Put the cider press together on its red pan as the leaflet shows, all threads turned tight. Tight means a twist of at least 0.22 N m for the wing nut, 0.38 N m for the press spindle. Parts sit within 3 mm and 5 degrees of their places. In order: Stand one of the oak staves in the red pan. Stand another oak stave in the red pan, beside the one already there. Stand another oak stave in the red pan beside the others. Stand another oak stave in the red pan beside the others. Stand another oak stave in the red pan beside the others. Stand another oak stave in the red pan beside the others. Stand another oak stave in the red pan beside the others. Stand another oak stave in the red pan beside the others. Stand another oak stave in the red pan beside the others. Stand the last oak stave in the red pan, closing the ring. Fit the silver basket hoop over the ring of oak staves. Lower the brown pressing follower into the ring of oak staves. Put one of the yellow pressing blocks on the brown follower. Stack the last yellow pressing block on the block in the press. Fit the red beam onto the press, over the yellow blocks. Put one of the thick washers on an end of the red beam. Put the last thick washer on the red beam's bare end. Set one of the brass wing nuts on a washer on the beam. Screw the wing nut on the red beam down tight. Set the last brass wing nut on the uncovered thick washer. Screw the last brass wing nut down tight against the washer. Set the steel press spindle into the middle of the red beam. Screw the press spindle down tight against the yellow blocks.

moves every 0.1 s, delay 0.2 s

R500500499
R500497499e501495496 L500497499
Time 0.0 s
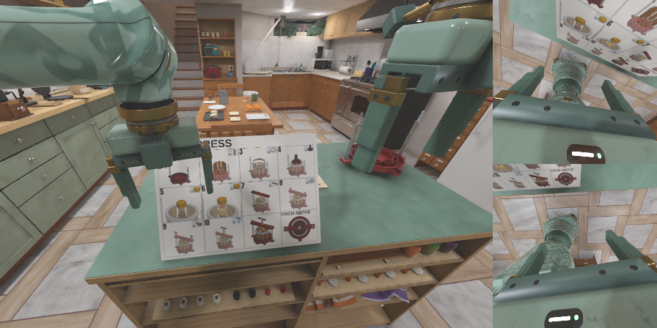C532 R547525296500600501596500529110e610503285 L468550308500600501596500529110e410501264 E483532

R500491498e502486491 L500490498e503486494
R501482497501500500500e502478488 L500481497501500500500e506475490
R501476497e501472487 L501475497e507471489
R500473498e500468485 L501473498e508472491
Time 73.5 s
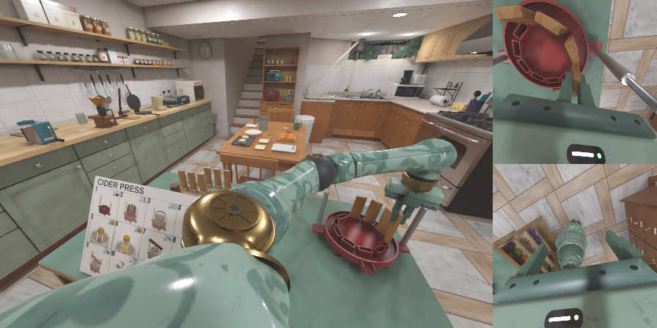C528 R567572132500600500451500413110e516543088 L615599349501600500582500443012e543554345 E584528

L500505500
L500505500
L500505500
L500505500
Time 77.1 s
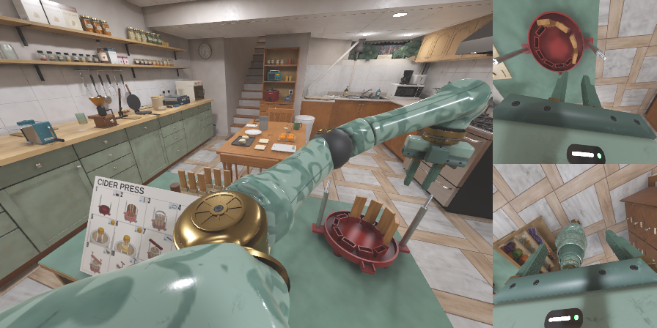C528 R567572132500600500451500413110e516543088 L615566349500600500582499443027e547536342 E584528

B499500500
B493503500
B482508500
B469513499
B459516499
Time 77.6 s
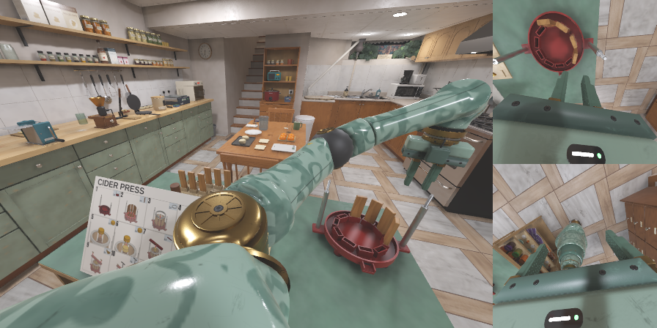C528 R567573132500600501451500413110e514543088 L615566349500600500582500443027e546536342 E584528

B451519499
B447521499
B446522499
B449521499
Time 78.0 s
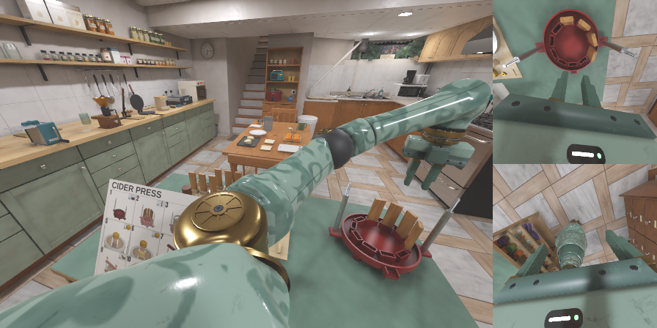C528 R567572132500600501451500413110e513543089 L615566349500600500582500443027e544536343 E584528

B455518499
B464515499
B475510500
B487505500
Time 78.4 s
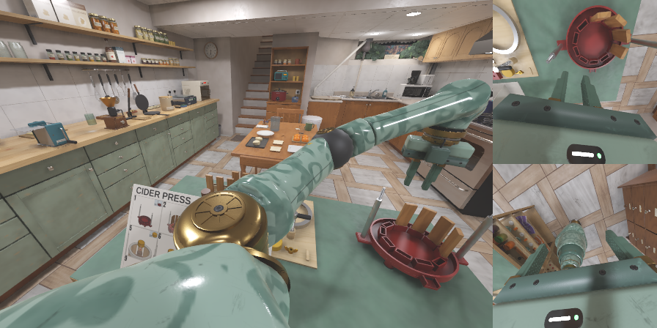C528 R567572132500600500451501413110e517543088 L615566349501600499582499443027e548536342 E584528

hold
hold
hold
hold
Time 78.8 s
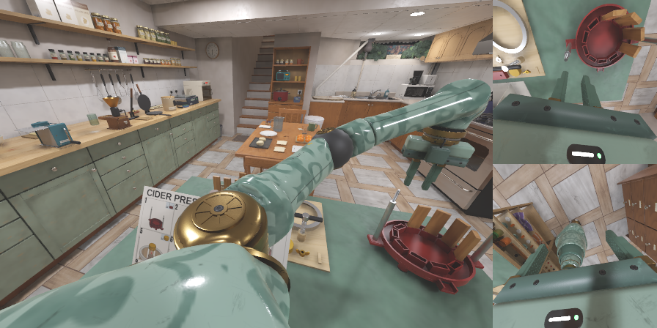C528 R567572132500600500451500413110e516543088 L615566349501600500582499443027e547536342 E584528

hold
E488503
E467509
E449514
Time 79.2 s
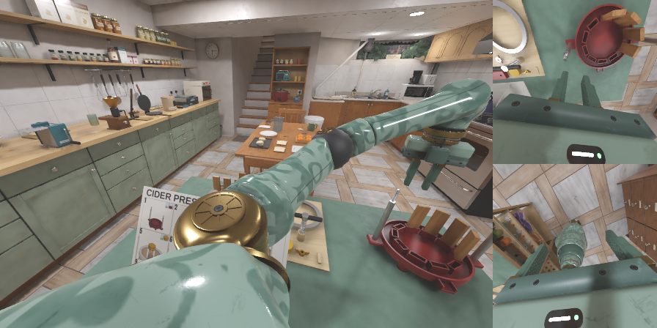C528 R567572132500600500451500413110e516543088 L615566349500600500582499443027e547536342 E584528

E448514
hold
hold
hold
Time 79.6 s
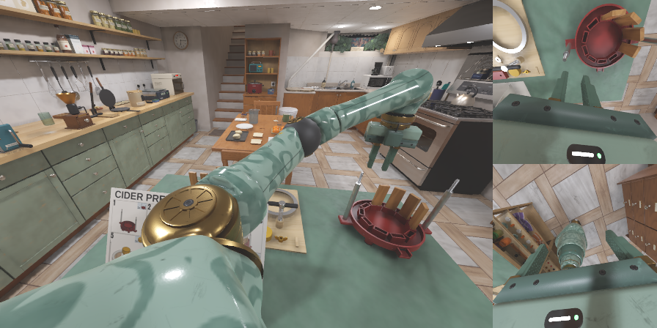C531 R584571148500600500470500405110e543542095 L588565370501600500592499461027e523534349 E573531

hold
hold
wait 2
L490502503500503500500
L478504508500506500500
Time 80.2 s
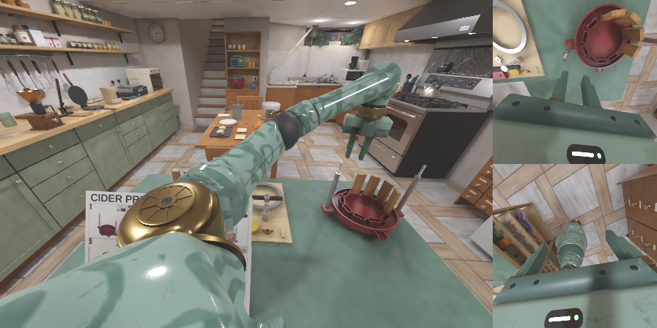C531 R586571150500600500472500404110e546542096 L585565372501600500593499463027e520534350 E572531

L464507514500509500500
L455509518500511500500
L446512521499514500500
L439513524499516500510
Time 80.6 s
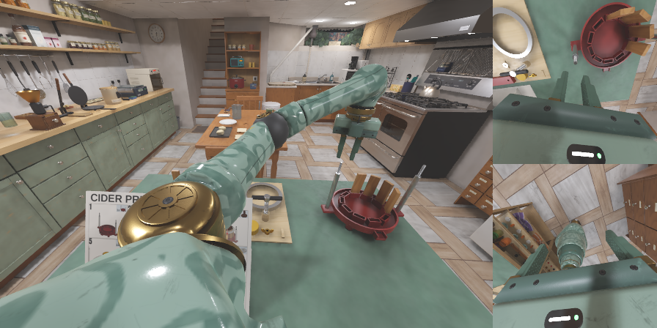C531 R586571150500600501472500404110e546542096 L574567376501600500589500454027e507538357 E572531

L435513525499516500500
L435513525500517501500
L435514525500517501500
L435514525499517501500
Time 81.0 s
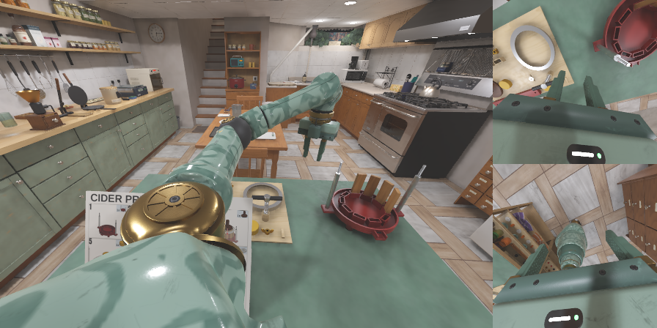C531 R586571150500600501472501404110e546542095 L550572386501600500576499435037e482542362 E572531

L435514525499516500500
L436513525500517500500
L436513525500517500500
L436513525500517500500
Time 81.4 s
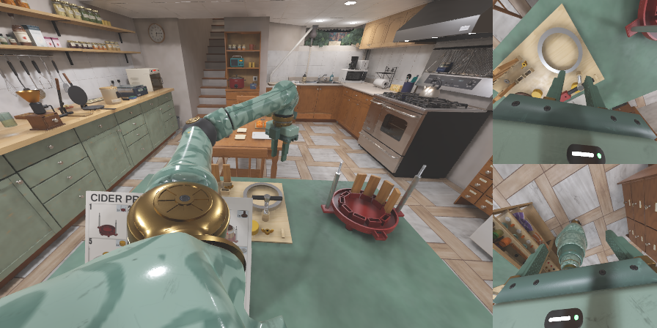C531 R586571150500600501472501404110e546542095 L519579398501600500555499417037e460540359 E572531

L436513525500517500500
L436513525501517500500
L436513525501517500500
L436513525501517501500e484505493
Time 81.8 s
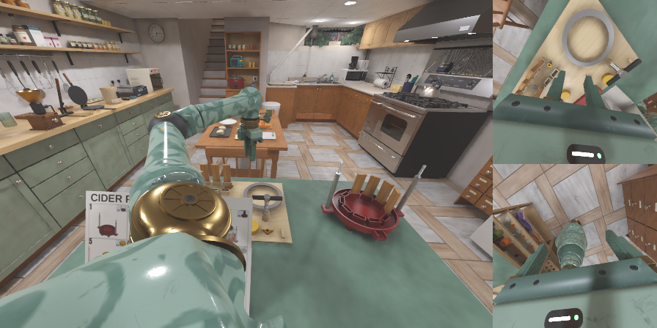C531 R586571150500600501472501404110e546542096 L493585408501600499534499406037e446536354 E572531

L437513525500517501500e491507496
L439514525500517500500e496507498
L443512523501515500500
L451510520501513501500
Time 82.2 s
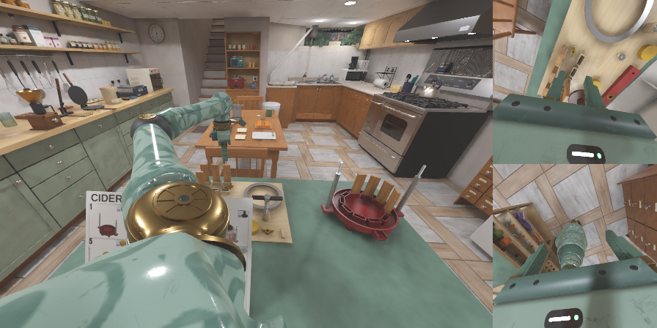C531 R586571150500600501472501404110e546542096 L469590417500600499513499401037e441537351 E572531

L463507515501510501500
L476505510501507501500
L487502506501504501500
L495501503
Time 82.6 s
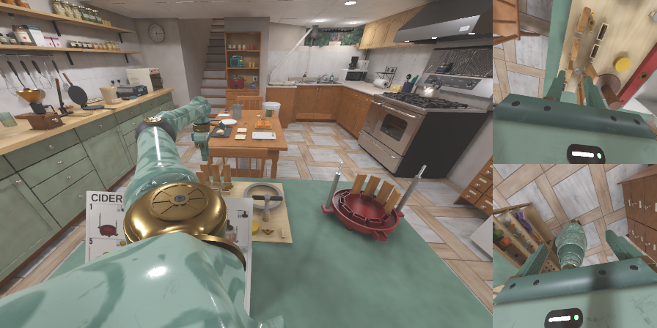C531 R586571150500600501472501404110e546542095 L451594425501600499496499400037e444540353 E572531

hold
hold
hold
hold
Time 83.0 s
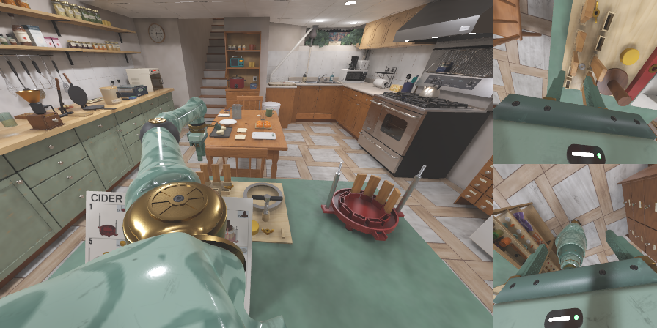C531 R586571150500600500472500404110e546542096 L448595426500600500494500400037e445540354 E572531

L500508500
L500517501
L500528501
L500533501
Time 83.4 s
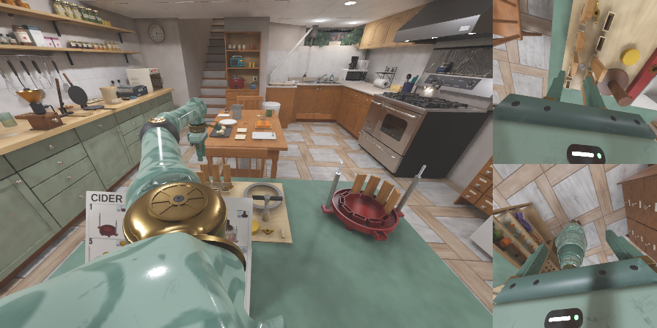C531 R586571150500600500472500404110e546542096 L448597426500600500494500400037e445541354 E572531

L500529500
L499520500
L499511500
hold
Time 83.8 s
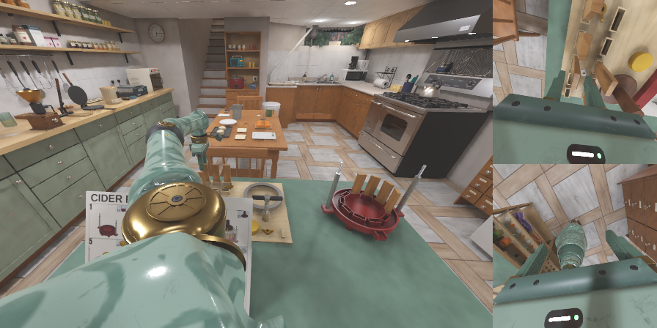C531 R586571150500600500472500404110e546542095 L448610426500600500494500400037e448543355 E572531

hold
L500499500500500500464
hold
hold
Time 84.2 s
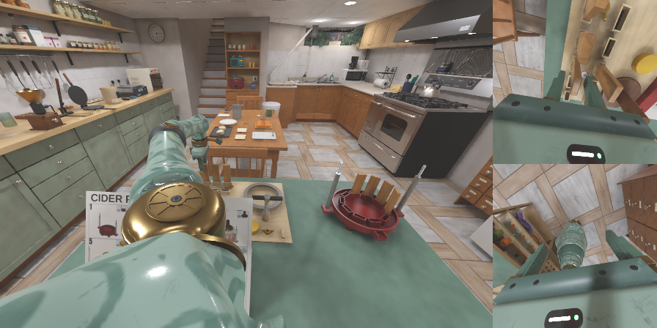C531 R586571150500600500472500404110e546542096 L448612426500600500494500400036e448543355 E572531

hold
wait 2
L500492500
L500482500
L500469499
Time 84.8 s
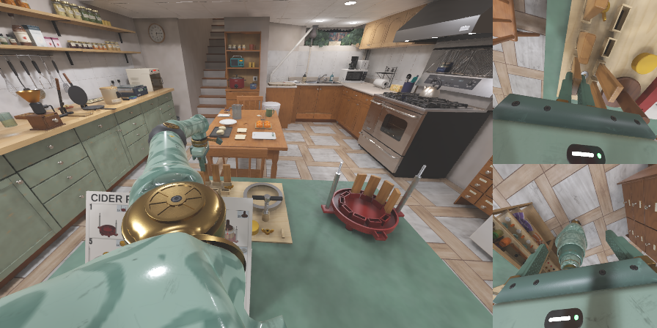C531 R586571150500600500472500404110e546542096 L448611426500600500494500400012e448543355 E572531

L500458499
L500448500
L500443500
L500445500
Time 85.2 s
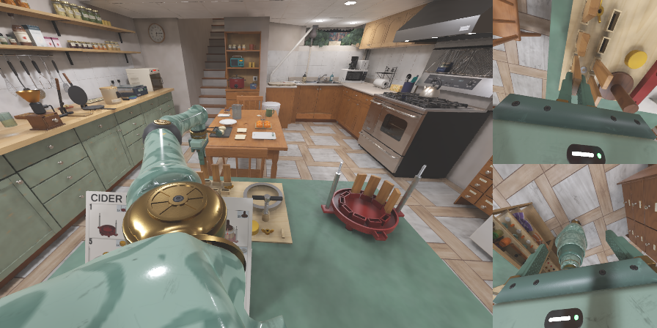C531 R586571150500600500472500404110e546542096 L448597426500600500494500400012e446540354 E572531

L500453500
L500466500
L500479500
L500490500
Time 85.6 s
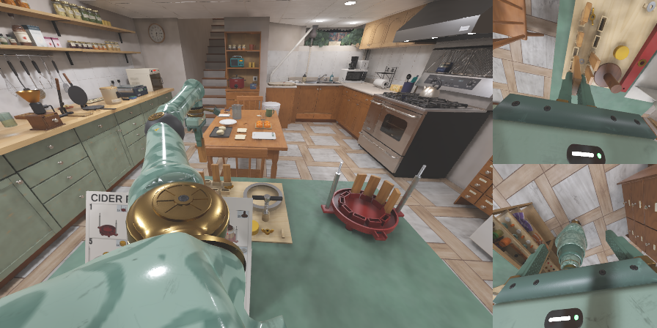C531 R586571150500600500472500404110e546542096 L448575426500600500494500400012e451536356 E572531

hold
hold
hold
B501500500
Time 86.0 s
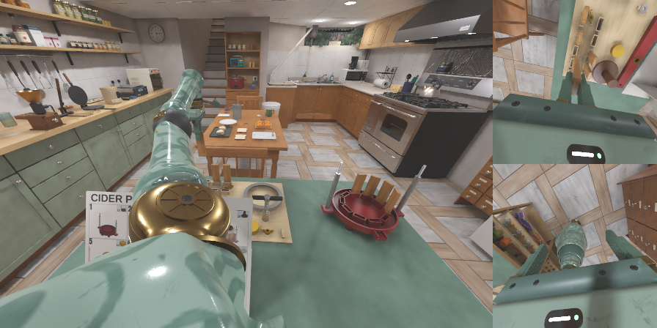C531 R586571150500600500472500404110e546542096 L448572426500600500494500400012e453535357 E572531

B506498500
B513495500
B520492501
B525490501
B529488501
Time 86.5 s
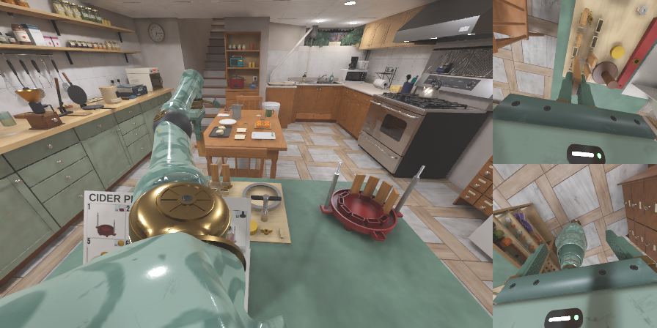C531 R586571150500600500472500404110e546542095 L448572426500600500494500400012e453535357 E572531

B532488501
B532488501
B531488501
B528489501
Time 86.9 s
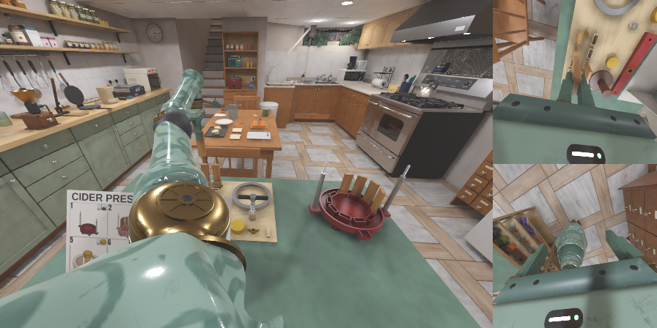C531 R586571150500600501472501404110e548542096 L448571426500600500494500400012e455535357 E572531

B523491501
B517493500
B510496500
hold
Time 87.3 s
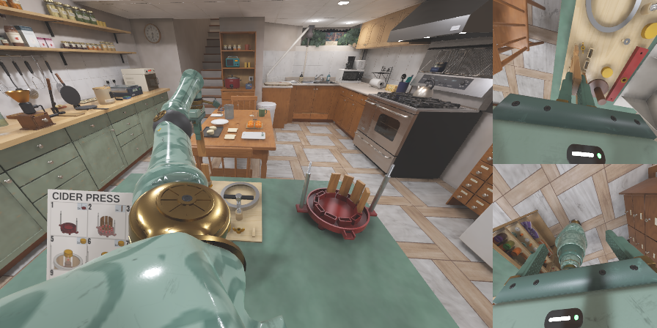C531 R586571150500600500472500404110e546542096 L448571426500600500494500400012e453535357 E572531

hold
hold
hold
hold
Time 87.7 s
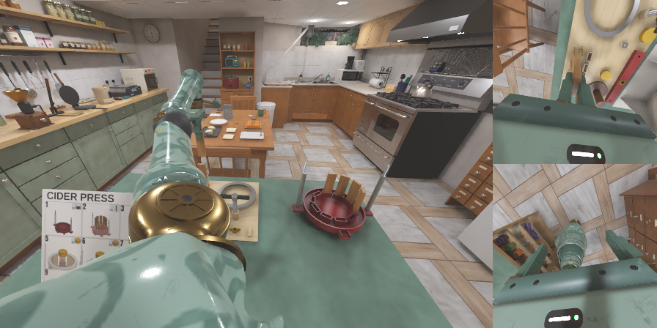C531 R586571150500600500472500404110e546542095 L448572426500600500494500400012e453535357 E572531

L509500498500499500500
L520502495500497500500
L536506490500495500500
L549508486500493499500
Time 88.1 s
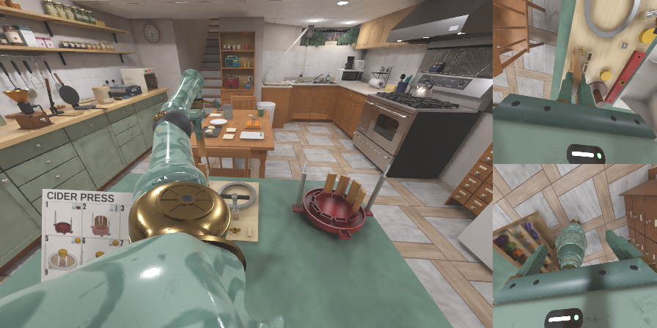C531 R586571150500600500472500404110e546542095 L452572426499600500496500400012e450535356 E572531

L559510482499492499500
L565510481499491499500
L569511481499491499500
L570511482499490499500
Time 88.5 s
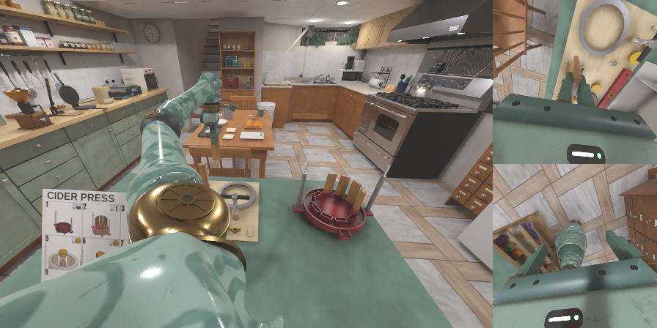C531 R586571150500600500472500404110e546542096 L471575420499600501505501400012e447535354 E572531

L569511482499490499500
L569510482500491499500
L569510482500491499500
L568510482500491500500
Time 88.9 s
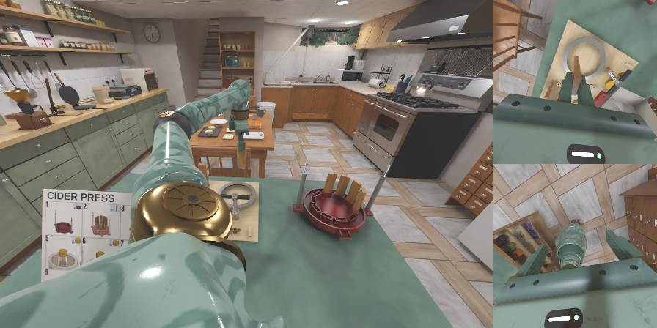C531 R586571150500600500472500404110e546542096 L500580413499600500519500402012e457538358 E572531

L567510482500490500500
L568510482500490500500e549511504
L568510482501491499500
L568509483501491499500
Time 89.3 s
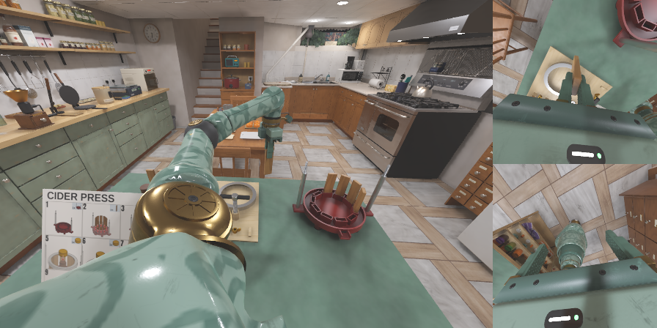C531 R586571150500600500472500404110e546542096 L529584405499600499533500406012e477545361 E572531

L567510483500491499500
L566510483500491500500
L561510484501491500500
L553511486501492499500
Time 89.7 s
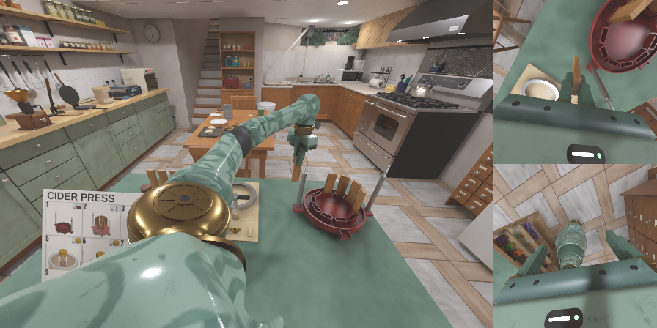C531 R586571150500600500472500404110e546542096 L557588398500600499545499411012e502547358 E572531

L533514492
L513517497
L501513501
L498505501501499500500
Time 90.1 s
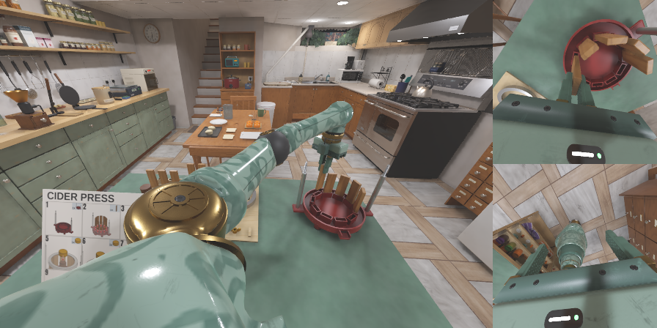C531 R586571150500600500472500404110e545542096 L575594393500600499553500415012e517548352 E572531

hold
L499499500500500500500
hold
hold
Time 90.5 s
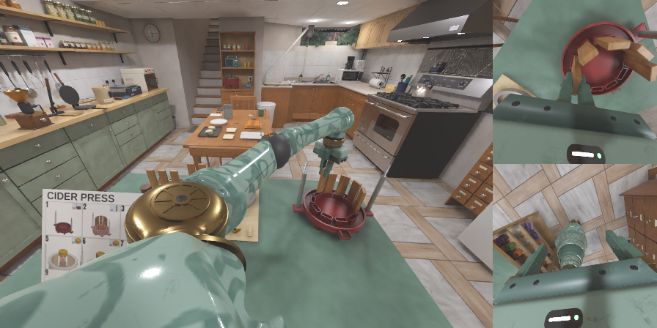C531 R586571150500600500472500404110e546542096 L576596393500600500553500415012e517549352 E572531

hold
hold
hold
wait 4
L499500500
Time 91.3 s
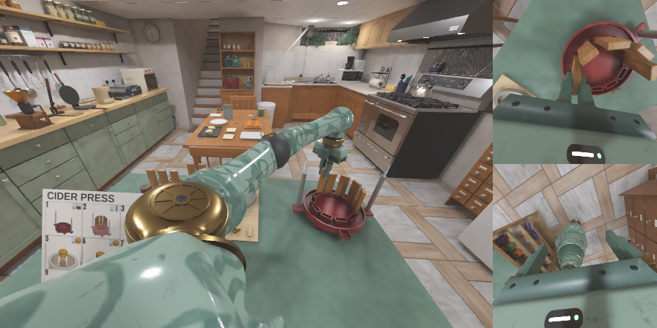C531 R586571150500600500472500404110e546542096 L576596393500600500553500415012e517549352 E572531

L497502499
L495503498
L495503499
L497504499
L499505500
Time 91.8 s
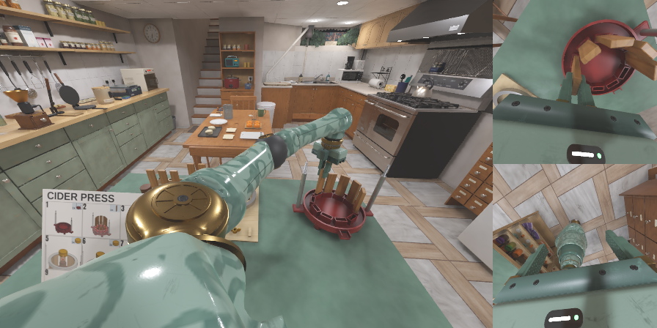C531 R586571150500600500472500404110e546542096 L574597393500600500553500415012e514550353 E572531

L500505500
L500505500
L500505500
L500505500
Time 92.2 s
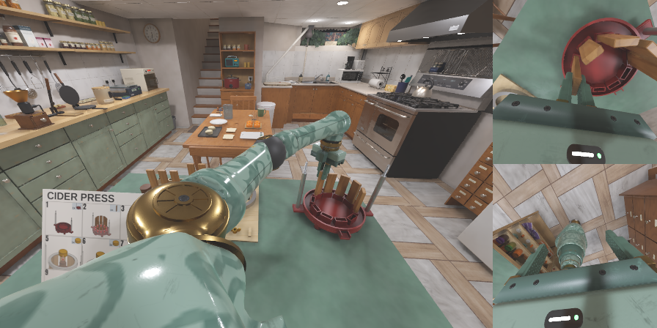C531 R586571150500600500472500404110e546542096 L574600393500600500553500415012e514551353 E572531

L500505500
L499506500
L499505500
L499505500
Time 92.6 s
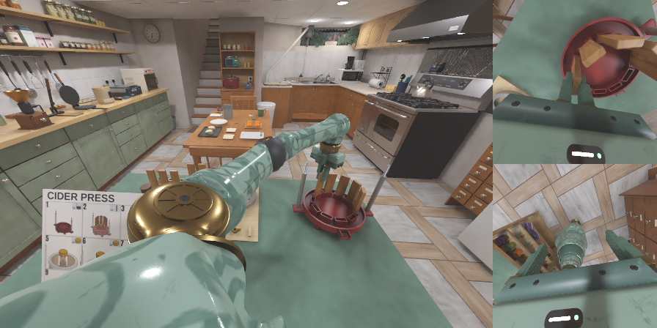C531 R586571150500600500472500404110e546542096 L574602393500600500553500415012e514552353 E572531

L500505500
L500506500
L500505500
L499505500
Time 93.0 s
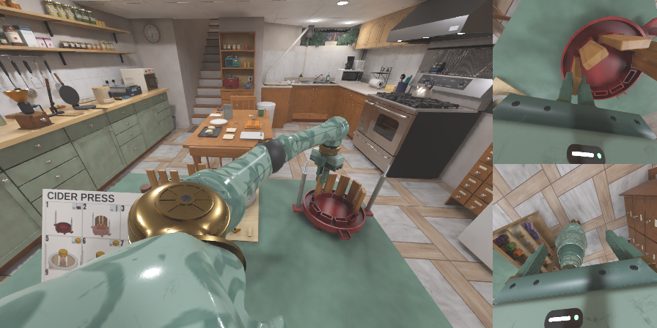C531 R586571150500600500472500404110e546542096 L574604393500600500553500415012e514553353 E572531

L499507500
L500500500
hold
hold
